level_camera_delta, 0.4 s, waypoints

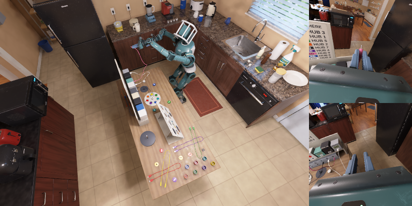R -199 1160 1715, -90 42 -16, -17 0 99, 21. L -328 963 1410, -96 27 1, 0 -1 100, 11. Base. Camera 1508, -7 84 53, 100 8 0

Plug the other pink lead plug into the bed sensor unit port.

R499500499500500500500 L499501498500500500489 B499500498
